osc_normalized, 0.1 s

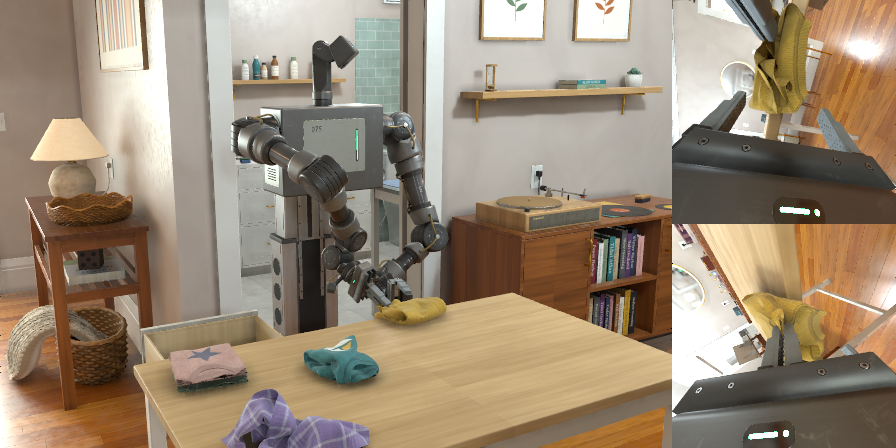R 497 -41 827, 84 26 -48, -50 0 -87, 4. L 461 54 784, 96 -26 -3, -3 0 -100, 100. Base. Camera 2083 -1007 1445, -87 45 -21, 46 89 -1

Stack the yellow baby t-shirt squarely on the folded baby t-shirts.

[0.000, 0.000, 0.000, 0.000, 0.000, 0.000, 1.00, 0.012, 0.000, -0.001, 0.000, 0.000, 0.000, -0.82, 0.000, 0.000, 0.000]
